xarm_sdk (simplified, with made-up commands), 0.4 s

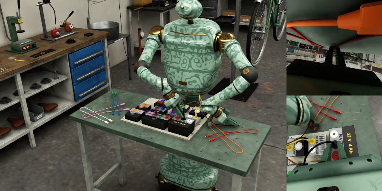R 470 155 958, -5 58 -81, 99 10 1, 20. L 285 411 875, -39 72 -57, -87 -49 -1, 10. Base. Camera 1938 889 1877, -75 -51 -43, -54 84 -5
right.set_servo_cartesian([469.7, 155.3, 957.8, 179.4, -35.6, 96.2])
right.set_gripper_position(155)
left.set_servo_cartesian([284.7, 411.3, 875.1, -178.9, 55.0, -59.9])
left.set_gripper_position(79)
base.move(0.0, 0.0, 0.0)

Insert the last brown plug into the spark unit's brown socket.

right.set_servo_cartesian([470.5, 151.1, 968.6, 179.7, -35.5, 96.0])
left.set_servo_cartesian([286.1, 411.6, 884.7, -178.2, 54.6, -59.5])
left.set_gripper_position(0)
